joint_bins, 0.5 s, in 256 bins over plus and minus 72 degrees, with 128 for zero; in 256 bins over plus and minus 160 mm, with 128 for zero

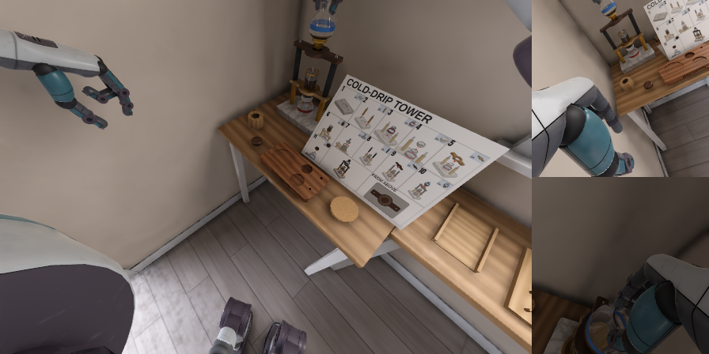R joints 128 8 -71 50 88 -72 -9, 952 109 402, 1 1 -100, 64 77 1, 33, tips 21 30 153, 30 83 154, 6 84 154. L joints -6 62 69 136 92 -88 3, 420 479 293, 0 0 -100, -94 35 0, 22, tips 21 -29 154, 22 -87 155, 9 -55 93. Torso joints 377. Base. Camera 220 25 554, 52 19 -83, 35 -94 0

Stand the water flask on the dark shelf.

126 129 128 131 127 130 129 38 128 128 128 128 128 128 128 128 128 128 128 128 128 128 128 128 46 128 128 128 128 128 128 128 128 128 128 128 128 128
